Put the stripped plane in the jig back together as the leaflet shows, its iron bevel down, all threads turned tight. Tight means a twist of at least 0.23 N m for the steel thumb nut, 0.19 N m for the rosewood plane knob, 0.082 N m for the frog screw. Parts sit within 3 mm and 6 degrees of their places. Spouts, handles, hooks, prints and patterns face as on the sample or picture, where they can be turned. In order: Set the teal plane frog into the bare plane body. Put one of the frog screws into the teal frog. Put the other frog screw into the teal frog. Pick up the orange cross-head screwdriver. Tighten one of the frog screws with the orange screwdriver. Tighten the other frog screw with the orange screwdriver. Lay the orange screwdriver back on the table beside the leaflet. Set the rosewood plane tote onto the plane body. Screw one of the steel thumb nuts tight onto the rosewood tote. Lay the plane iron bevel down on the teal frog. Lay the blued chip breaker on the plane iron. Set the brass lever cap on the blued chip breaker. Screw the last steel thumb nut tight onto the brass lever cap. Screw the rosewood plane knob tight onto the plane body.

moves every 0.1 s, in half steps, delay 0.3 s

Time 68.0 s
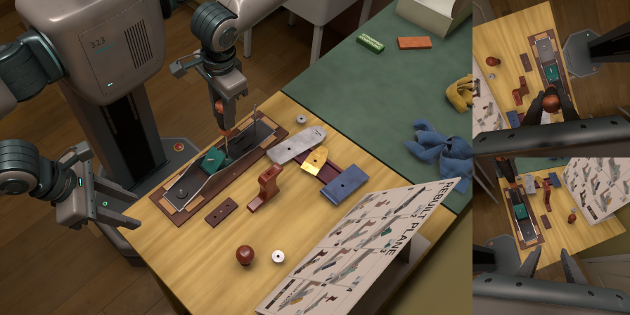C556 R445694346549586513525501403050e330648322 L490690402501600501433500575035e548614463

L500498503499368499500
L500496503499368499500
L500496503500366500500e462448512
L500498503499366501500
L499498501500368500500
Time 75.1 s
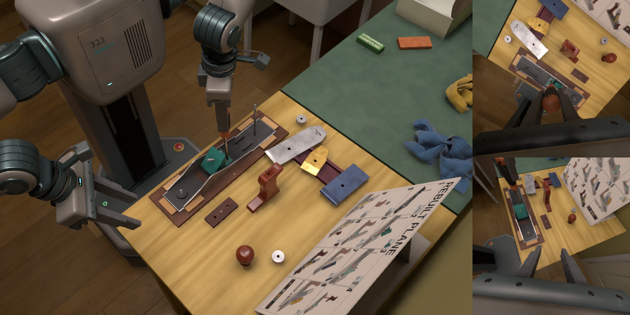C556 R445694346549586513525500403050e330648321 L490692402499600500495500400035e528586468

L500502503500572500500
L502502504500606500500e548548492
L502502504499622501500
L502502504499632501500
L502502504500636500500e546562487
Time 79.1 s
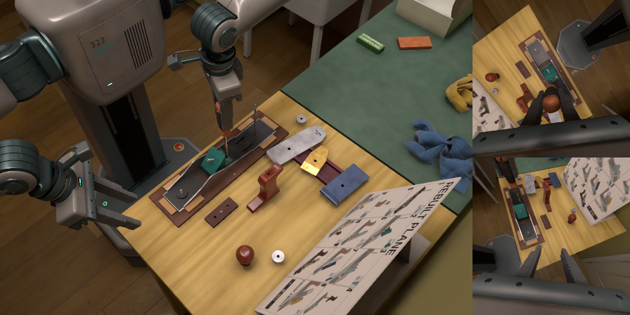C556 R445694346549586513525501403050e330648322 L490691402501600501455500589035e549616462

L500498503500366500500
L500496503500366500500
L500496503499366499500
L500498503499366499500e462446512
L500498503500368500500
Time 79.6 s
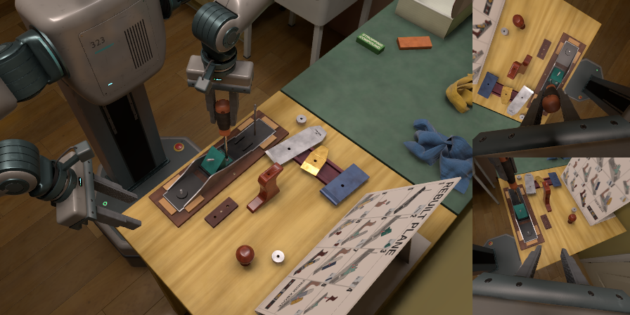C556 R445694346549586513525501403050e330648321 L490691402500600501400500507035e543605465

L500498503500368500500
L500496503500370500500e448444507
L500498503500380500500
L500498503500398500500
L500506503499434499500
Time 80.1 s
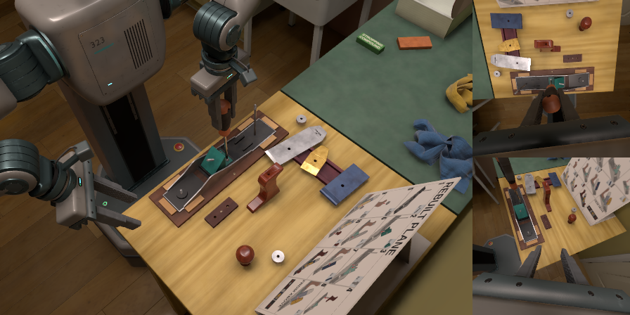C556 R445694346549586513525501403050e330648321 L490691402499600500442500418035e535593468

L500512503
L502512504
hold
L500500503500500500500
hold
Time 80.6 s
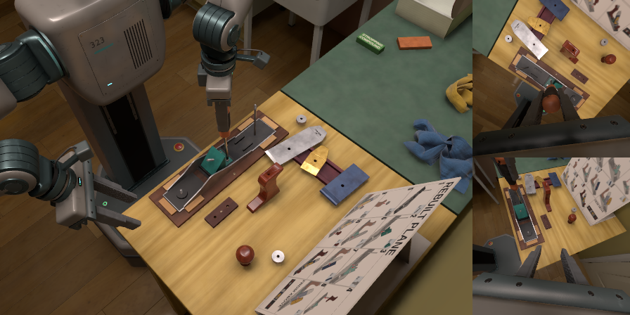C556 R445694346549586513525500403050e330648321 L490692402499600500496500400035e526584469

hold
L500502503500534500500
L500502503500570500500
L502502504500606500500
L502502504500624500500e555558490
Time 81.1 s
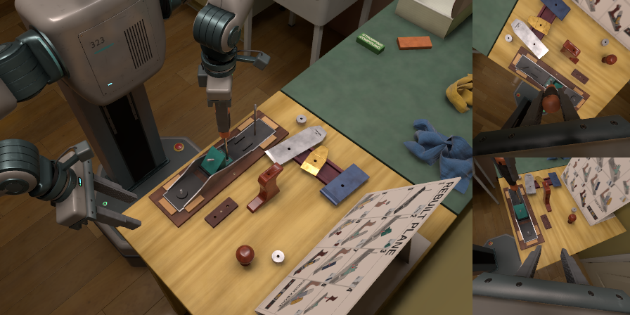C556 R445694346549586513525500403050e330648321 L490692402499600500496500400035e526585469

L502502504500632500500
L500502503500634500500
L501502501500636500500e545560486
L501502501501636501500
L503502503501636501500
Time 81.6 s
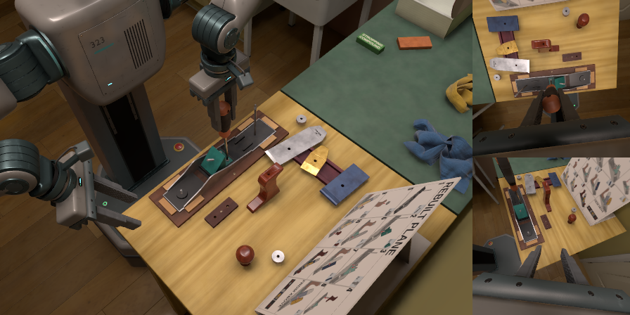C556 R445694346549586513525500403050e330648321 L490692403500600500423500436035e536594467

L502502504499636501500e535558488
L502502504499636501500
L500502503499636501500e526554486
L500502503500636500500
L500502503501638501500e523552486
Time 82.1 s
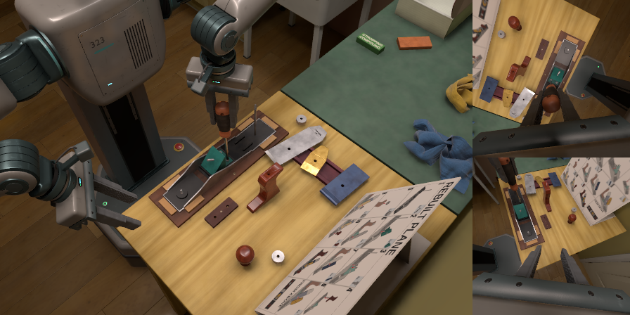C556 R445694346549586513525500403050e330648321 L490692402501600501406500534035e544606464

L500502503501638501500
L500502503501636501500
L500502503501636501500e519552488
L500502503501636501500
L500502503501636501500e515548489
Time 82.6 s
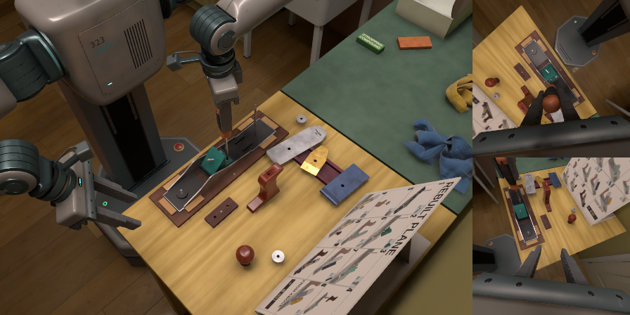C556 R445694346549586513525500403050e330648321 L490692402502600500483500599035e549617461

L500502503500636500500
L500502503500638500500e513550488
L500502503500632500500
L500502503500604500500
L500502503500572500500e505524494
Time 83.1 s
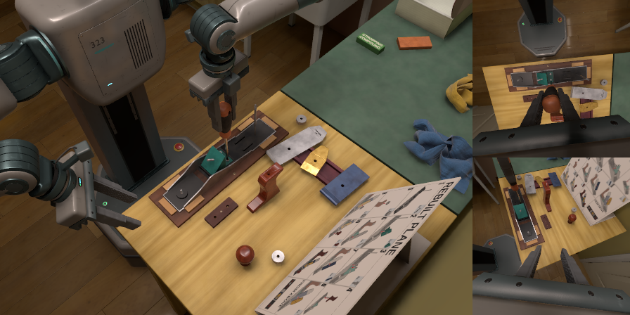C556 R445694346549586513525500403050e330648321 L490692402502600499575499566035e552627459

L500498503500500500500
hold
hold
hold
hold
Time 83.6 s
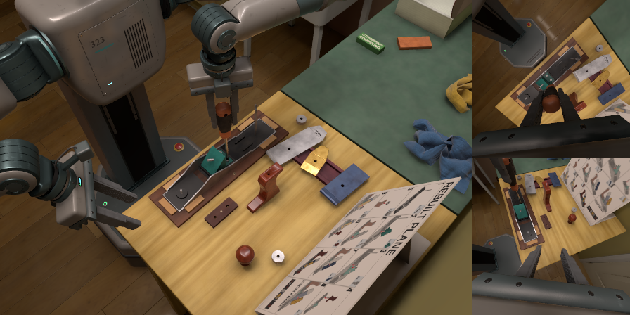C556 R445694346549586513525500403050e330648321 L490692402501600499598499522035e554633457

hold
L500494503500508500500
L500490503500518500500
L500486503500520500500
L499484504500514500500
hold
L500492503
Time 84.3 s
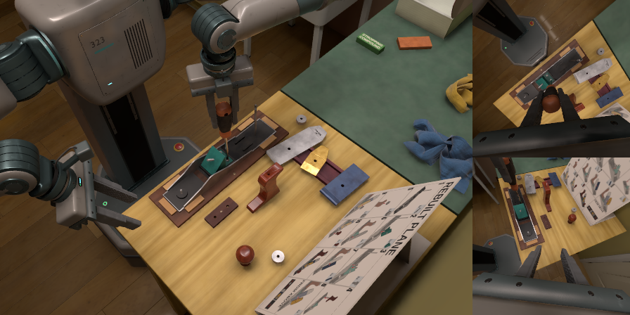C556 R445694346549586513525501403050e330648322 L490692402501600499598499522035e554632457

L500496503
hold
hold
L495492509499484501500
L491488513499466501500
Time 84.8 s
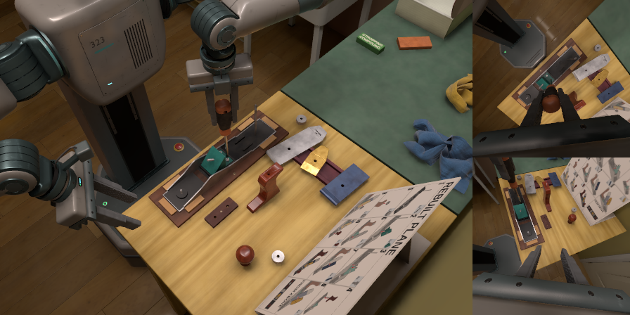C556 R445694346549586513525500403050e330648322 L490690402501600499599499516035e554632457

L491488513499438501500
L495492509500416500500e492466509
L498496506500392500500e489460512
L498496506500378500500
L498498506500370500500e487454515
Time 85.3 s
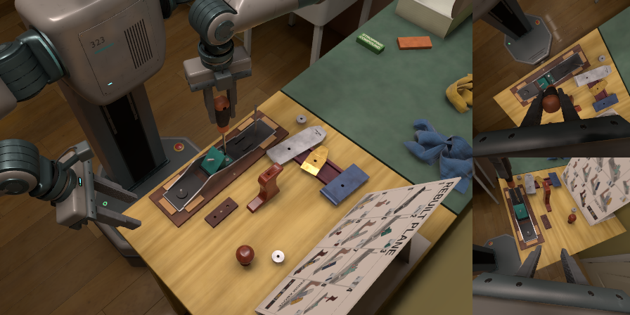C556 R445694346549586513525501403050e330648321 L489689404500600499592500540035e553630458

L498496506499366501500
L498498506499366501500
L498498506499366501500e482456514
L498498506500366500500
L498496506500364500500e477448514
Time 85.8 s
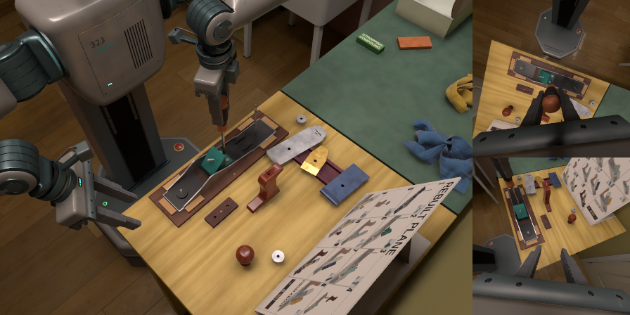C556 R445694346549586513525501403050e330648322 L488688404501600500530500595035e550619461

L498496506500364500500
L498498506499366501500e474450517
L498498506499366501500
L498498506500366500500
L496496504500366500500e461444514
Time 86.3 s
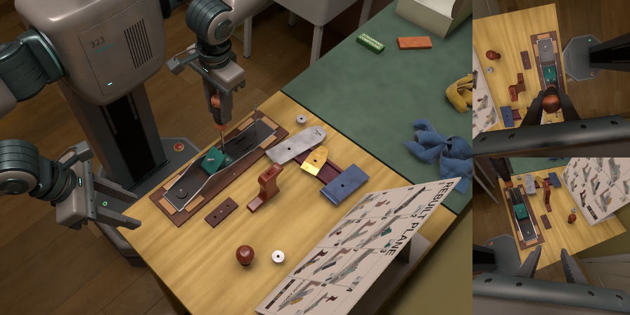C556 R445694346549586513525501403050e330648321 L488688405500600501425500566035e546609465

L496498504500366500500
L496496504499366499500
L498498506500366500500e451442513
L498498506500366500500
L498498506500366500500
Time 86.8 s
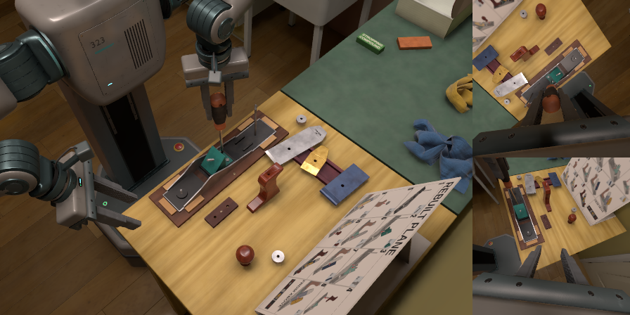C556 R445694346549586513525501403050e330648321 L487688405499600501405499469035e538597469

L498496506500376500500
L498496506500390500500
L495500509500414500500
L491504513500438500500
L492504512500466500500
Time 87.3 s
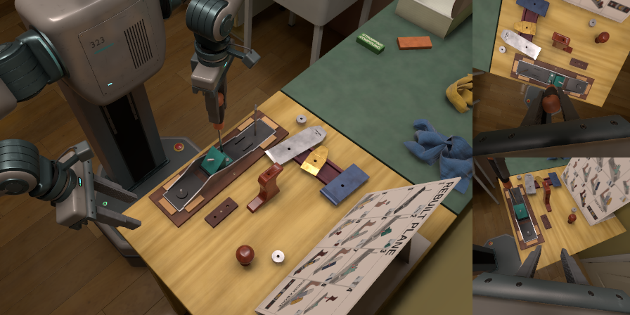C556 R445694346549586513525501403050e330648321 L486688406499600500475499403035e526583472

L495502509
hold
hold
hold
L500500503
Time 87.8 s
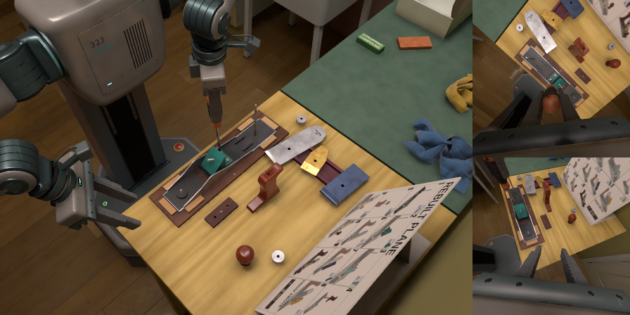C556 R445694346549586513525501403050e330648321 L485689407499600499511499401035e519577473

L500504503
L500506503
L500508503
L499510501
L499510501
L500510503
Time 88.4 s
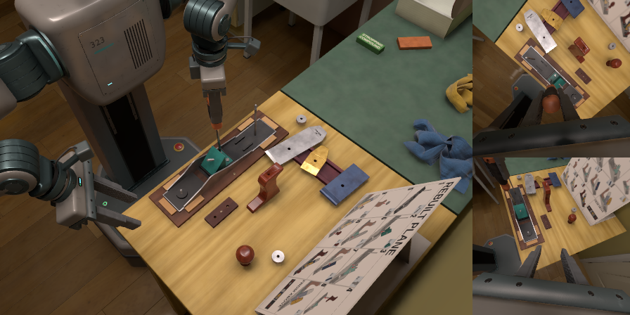C556 R445694346549586513525501403050e330648321 L485690407499600499511500401035e519578472

L500498503500500500500
hold
hold
hold
hold
